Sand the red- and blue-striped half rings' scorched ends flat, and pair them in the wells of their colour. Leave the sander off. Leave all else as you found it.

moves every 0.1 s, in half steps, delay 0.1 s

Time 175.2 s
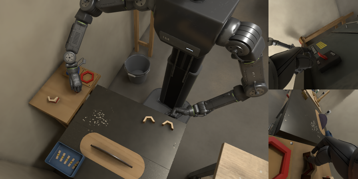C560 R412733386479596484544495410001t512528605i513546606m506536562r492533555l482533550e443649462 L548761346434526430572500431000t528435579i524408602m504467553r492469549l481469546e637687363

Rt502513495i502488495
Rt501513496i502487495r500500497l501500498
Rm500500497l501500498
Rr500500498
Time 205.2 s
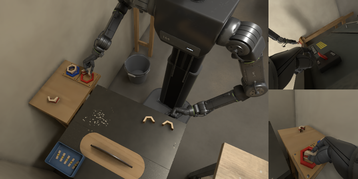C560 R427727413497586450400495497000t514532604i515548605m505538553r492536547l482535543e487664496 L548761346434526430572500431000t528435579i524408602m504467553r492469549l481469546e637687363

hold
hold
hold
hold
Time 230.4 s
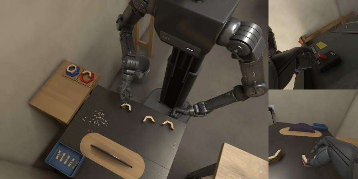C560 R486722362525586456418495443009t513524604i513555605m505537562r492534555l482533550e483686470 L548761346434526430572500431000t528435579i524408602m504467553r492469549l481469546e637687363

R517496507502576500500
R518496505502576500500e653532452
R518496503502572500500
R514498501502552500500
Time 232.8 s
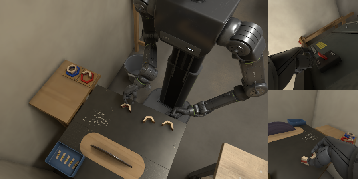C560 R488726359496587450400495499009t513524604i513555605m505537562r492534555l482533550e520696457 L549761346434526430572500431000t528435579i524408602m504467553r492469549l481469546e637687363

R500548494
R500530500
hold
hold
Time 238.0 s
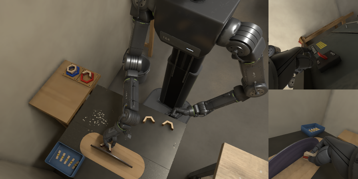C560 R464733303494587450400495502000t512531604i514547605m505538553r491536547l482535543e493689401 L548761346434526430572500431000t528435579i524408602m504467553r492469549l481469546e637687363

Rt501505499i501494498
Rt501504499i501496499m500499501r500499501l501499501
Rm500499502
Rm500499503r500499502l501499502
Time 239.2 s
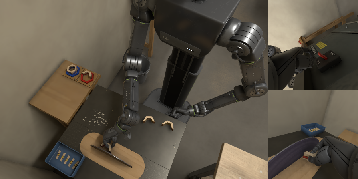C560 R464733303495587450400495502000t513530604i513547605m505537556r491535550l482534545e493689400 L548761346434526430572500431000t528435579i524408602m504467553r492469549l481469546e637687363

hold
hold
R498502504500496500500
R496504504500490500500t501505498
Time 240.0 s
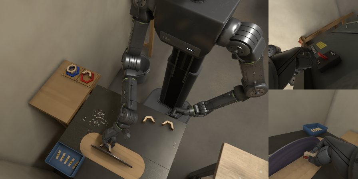C560 R463734303498587450400495495000t513530604i514547605m505537556r491535550l482534545e492690402 L548761346434526430572500431000t528435579i524408602m504467553r492469549l481469546e637687363

R494502498500484500500t500507498
R492502499500486500500t500508498i501493498m500501499r500500499l500500499
R494502496500486500500t499510497i501492497m500501498l500501499
R494500498500488500500t500511497i502491497r500501498
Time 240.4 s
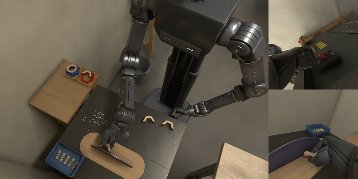C560 R462734303503587450401495486000t513530604i514547605m505537555r491535549l482534545e489690403 L549761346434526430572500431000t528435579i524408602m504467553r492469549l481469546e637687363

Rt500512496i502490496m500500498l500501499
Rt500513496i502488496
Rr500500499l500500499
Ri502488495
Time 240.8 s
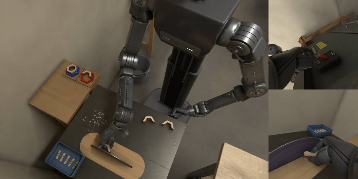C560 R462734303505587450402495482000t513530604i514546605m505538553r491536548l482535543e488689404 L548761346434526430572500431000t528435579i524408602m504467553r492469549l481469546e637687363

hold
hold
R500502500
R500504498
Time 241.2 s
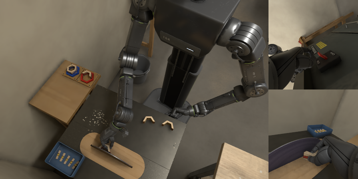C560 R462734303505587450402495482000t513530604i515546605m505538553r491536547l481535543e488689404 L548761346434526430572500431000t528435579i524408602m504467553r492469549l481469546e637687363

R498504498
R498502496
R498502496
R498502496
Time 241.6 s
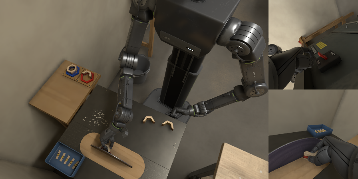C560 R461734302505587450402495482000t513530604i515546605m505538553r491536547l481535543e488689403 L549761346434526430572500431000t528435579i524408602m504467553r492469549l481469546e637687363

R498502496
R498502496
R498502496
R498502496
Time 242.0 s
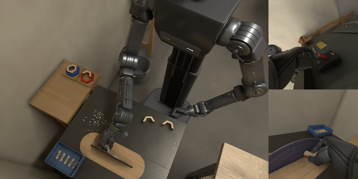C560 R461734301505587450402495482000t514530604i515546605m505538553r491536547l481535543e488689403 L548761346434526430572500431000t528435579i524408602m504467553r492469549l481469546e637687363

hold
hold
hold
hold
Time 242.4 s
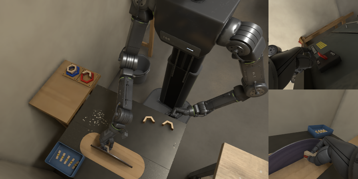C560 R461734301505587450402495482000t514530604i515546605m505538553r491536547l481535543e488689402 L548761346434526430572500431000t528435579i524408602m504467553r492469549l481469546e637687363

hold
hold
hold
hold
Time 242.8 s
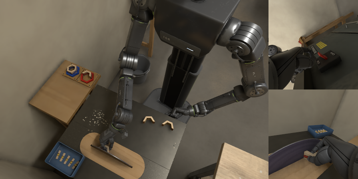C560 R461734301505587450402495482000t514530604i515546605m505538553r491536547l481535543e488689402 L548761346434526430572500431000t528435579i524408602m504467553r492469549l481469546e637687363

hold
hold
hold
hold
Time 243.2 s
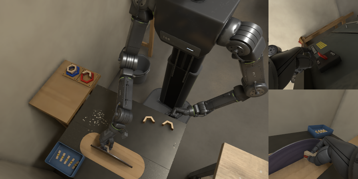C560 R461734301505587450402495482000t514530604i515546605m505538553r491536547l481535543e488689402 L548761346434526430572500431000t528435579i524408602m504467553r492469549l481469546e637687363

hold
hold
hold
hold
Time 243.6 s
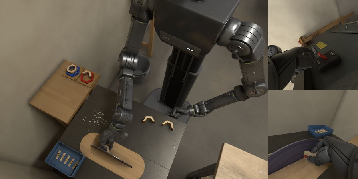C560 R461734301505587450402495482000t514530604i515546605m505538553r491536547l481535543e488689402 L548761346434526430572500431000t528435579i524408602m504467553r492469549l481469546e637687363

hold
hold
hold
hold
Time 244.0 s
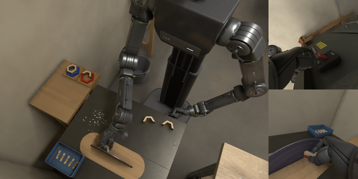C560 R461734301505587450402495482000t514530604i515546605m505538553r491536547l481535543e488689402 L548761346434526430572500431000t528435579i524408602m504467553r492469549l481469546e637687363

R500502500500502500500
R500504498500504500500
R500504498500506500500
R500502498500508500500
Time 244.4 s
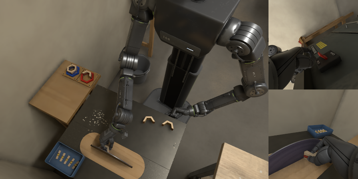C560 R461734301504587450402495483000t514530604i515546605m505538553r491536547l481535543e488689402 L548761346434526430572500431000t528435579i524408602m504467553r492469549l481469546e637687363

R502502498500508500500
R502504498500508500500
R502504498500506500500
R500504498500504500500
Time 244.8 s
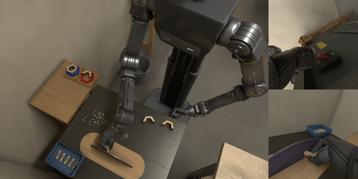C560 R461735301502587450401495487000t514530604i515546605m505538553r491536547l481535543e489688401 L548761346434526430572500431000t528435579i524408602m504467553r492469549l481469546e637687363

hold
hold
Rt499513495i501489496
hold
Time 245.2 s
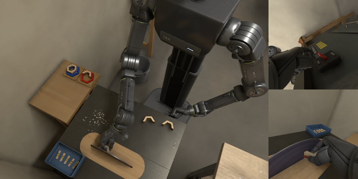C560 R461735301501587450401495488000t514530604i515546605m505538553r491536547l481535543e490688400 L548761346434526430572500431000t528435579i524408602m504467553r492469549l481469546e637687363

hold
hold
hold
hold
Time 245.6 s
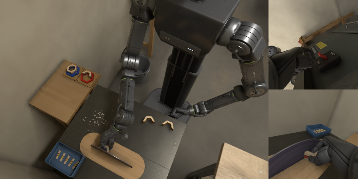C560 R461735301501587450401495488000t513531604i514547605m505538553r491536547l481535543e490688400 L548761346434526430572500431000t528435579i524408602m504467553r492469549l481469546e637687363

hold
hold
hold
hold
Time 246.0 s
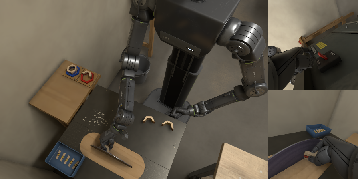C560 R461735301501587450401495488000t512531604i514547605m505538553r491536547l481535543e490688400 L548761346434526430572500431000t528435579i524408602m504467553r492469549l481469546e637687363

hold
R500502500
hold
hold
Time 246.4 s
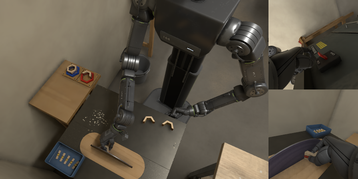C560 R461735301501587450401495488000t512531604i514547605m505538553r491536547l481535543e490688400 L548761346434526430572500431000t528435579i524408602m504467553r492469549l481469546e637687363

hold
hold
hold
hold
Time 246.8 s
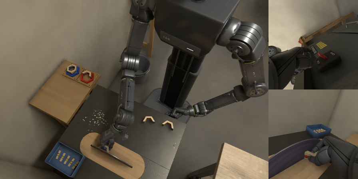C560 R461735301501587450401495488000t512531604i514547605m505538553r491536547l481535543e490688400 L548761346434526430572500431000t528435579i524408602m504467553r492469549l481469546e637687363

hold
hold
hold
hold
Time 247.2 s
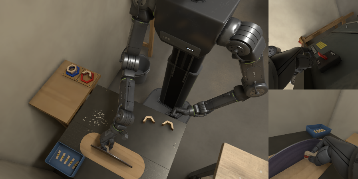C560 R461735301501587450401495488000t512531604i514547605m505538553r491536547l481535543e490688400 L548761346434526430572500431000t528435579i524408602m504467553r492469549l481469546e637687363

hold
Rt501511496i502487495
hold
hold
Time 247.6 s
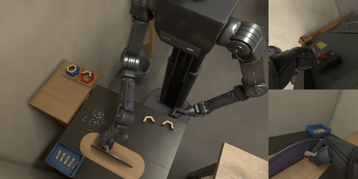C560 R461735301501587450401495488000t513531604i514547605m505538553r491536547l481535543e490688400 L548761346434526430572500431000t528435579i524408602m504467553r492469549l481469546e637687363

hold
hold
R502502502500502500500
R504500506
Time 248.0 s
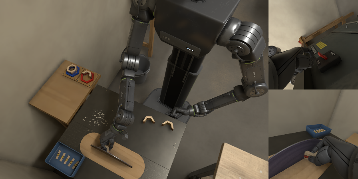C560 R461735301501587450401495488000t513531604i514547605m505538553r491536547l481535543e490688400 L548761346434526430572500431000t528435579i524408602m504467553r492469549l481469546e637687363

R507496510500506500500
R509492515500508500500
R512488521500508500500
R514486525498506500500t500507498i501491497
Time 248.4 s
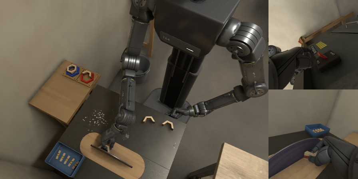C560 R462734302500587450400495492000t512531604i514547605m505538553r491536547l481535543e491689401 L548761346434526430572500431000t528435579i524408602m504467553r492469549l481469546e637687363

R512488527t501504499i501494498
R512490527500498500500m500500501r500500501l501500501
R508494519i501494498m500500502
hold
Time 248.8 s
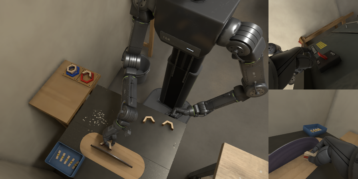C560 R464732306499587450400495493000t512530604i514548606m505537553r491536548l482535543e492691405 L548761346434526430572500431000t528435579i524408602m504467553r492469549l481469546e637687363

hold
hold
hold
hold
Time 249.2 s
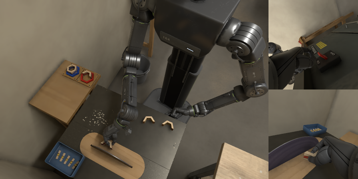C560 R464732306499587450400495492000t512530604i514547606m505538555r491536548l482535544e492692406 L548761346434526430572500431000t528435579i524408602m504467553r492469549l481469546e637687363

hold
hold
hold
hold
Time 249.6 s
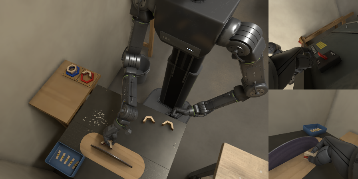C560 R464732306499587450400495492000t512530604i514547606m505538555r491536548l482535544e492692406 L548761346434526430572500431000t528435579i524408602m504467553r492469549l481469546e637687363

hold
hold
hold
hold
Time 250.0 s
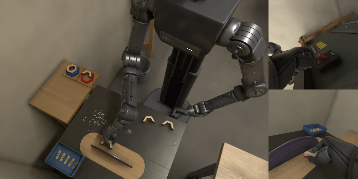C560 R464732306499587450400495492000t512530604i514547606m505538555r491536548l482535544e492692406 L548761346434526430572500431000t528435579i524408602m504467553r492469549l481469546e637687363

hold
hold
hold
hold
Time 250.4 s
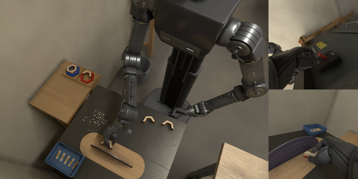C560 R464732306499587450400495492000t512530604i514547606m505538555r491536548l482535544e492692406 L548761346434526430572500431000t528435579i524408602m504467553r492469549l481469546e637687363

hold
hold
hold
hold
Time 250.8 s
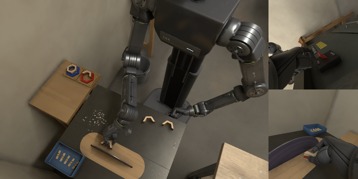C560 R464732306499587450400495492000t512530604i514547606m505538555r491536548l482535544e492692406 L548761346434526430572500431000t528435579i524408602m504467553r492469549l481469546e637687363

hold
hold
hold
hold
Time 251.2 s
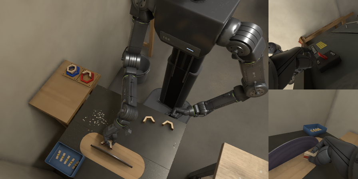C560 R464732306499587450400495492000t512530604i514547606m505538555r491536548l482535544e492692406 L548761346434526430572500431000t528435579i524408602m504467553r492469549l481469546e637687363

hold
hold
R510492521e493506519
R515482539
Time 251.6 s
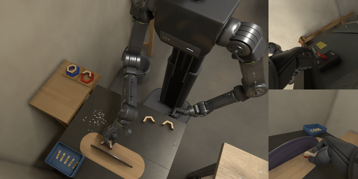C560 R464732306499587450400495492000t512530604i514547606m505538555r491536548l482535544e492692406 L548761346434526430572500431000t528435579i524408602m504467553r492469549l481469546e637687363

R510468553500490500500
R494458557500476500500t502506499r500499501l500499501
R471464546500458500500t502507498i501492497
R450478534500446500500t502509497i501491496m500500499r500500499l500500499
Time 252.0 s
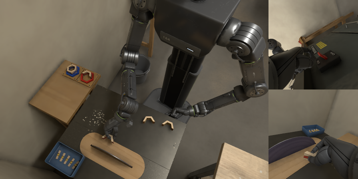C560 R466727314503587450401495485000t513530604i514547606m505538555r492535549l482534544e489694414 L549761346433526430572500431000t528435579i524408602m504467553r492469549l481469546e637687363

R435490521500438500500t502510497i502489496
R427494516500436500500t502511496m500500498e385450547
R427496518498434500500t502512496i502487495r500501499
R429496521498436498500
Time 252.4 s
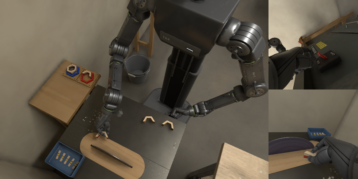C560 R456726318519587455412495453000t513531604i515547605m505538553r492536548l482535543e474690424 L548761346434526430572500431000t528435579i524408602m504467553r492469549l481469546e637687363

R432496529498436498500
R437496537500436498500
R442496549500436500500
R444498558500438500500
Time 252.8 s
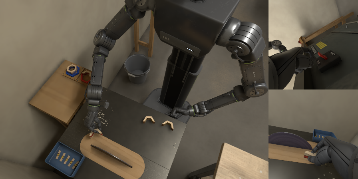C560 R447726323535587465436496424000t513531604i513547605m505538553r492536547l482535543e457678429 L548761346434526430572500431000t528435579i524408602m504467553r492469549l481469546e637687363

R447496568500438500500
R453496572498438500500
R459496573498436500500
R465500571498436500500
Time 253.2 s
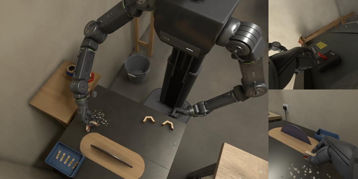C560 R439726334545587480466496406000t513531604i513547605m505538553r492536547l482535543e447667432 L548761346434526430572500431000t528435579i524408602m504467553r492469549l481469546e637687363

R471514564498440498500
R476528556498448498500
R485540537498466498500
R496544520500482500500
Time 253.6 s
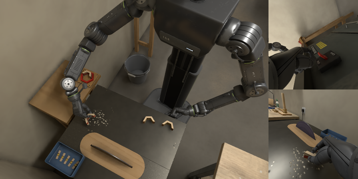C560 R434729345550586494497495400000t513531604i513547605m505538553r492536547l482535543e447667430 L548761346434526430572500431000t528435579i524408602m504467553r492469549l481469546e637687363

R501532508
hold
Rt500508498i501491497
Rt500504499i501494498
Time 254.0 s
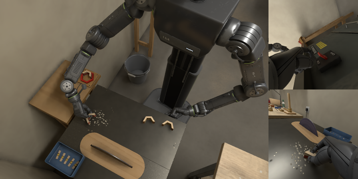C560 R434734346550586497502495400000t513531604i513547605m505538553r492536547l482535543e449669426 L548761346434526430572500431000t528435579i524408602m504467553r492469549l481469546e637687363

Rm500500501r500499501l500500501
Rm500500502
hold
hold
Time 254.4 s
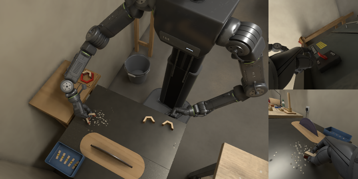C560 R434734346550586497502495400000t513530604i513547605m505537554r492535548l482535544e449669426 L548761346434526430572500431000t528435579i524408602m504467553r492469549l481469546e637687363

R502498500
hold
hold
hold
